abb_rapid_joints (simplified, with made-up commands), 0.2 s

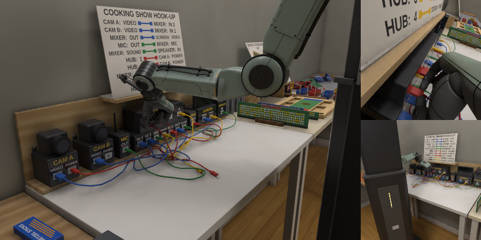R joints 48 15 78 -40 -80 107, 365 -512 106, 21 -30 -93, -82 -57 0, 5, tips 21 38 128, 24 72 131, 8 54 76, -13 52 67. Torso joints 821. Base. Camera 624 500 426, -33 -90 -27, -94 35 -1
MoveAbsJ [47.6,15.1,77.9,-40.0,-80.1,107.1], v10, fine, tool0;
g_MoveTo 5.4;
Set_thumb [20.7,38.5,128.0];
Set_index [24.0,72.3,131.5];
Set_middle [8.4,53.6,76.2];
Set_ring [-13.5,52.1,66.9];
Set_torso [821.4];
Set_base [0.0,0.0,0.0];

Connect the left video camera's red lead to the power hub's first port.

MoveAbsJ [47.6,14.5,79.6,-39.9,-81.1,106.3], v40, fine, tool0;
g_MoveTo 10.0;
Set_thumb [21.7,33.5,128.0];
Set_index [24.0,76.3,130.5];
Set_middle [8.4,53.7,76.2];
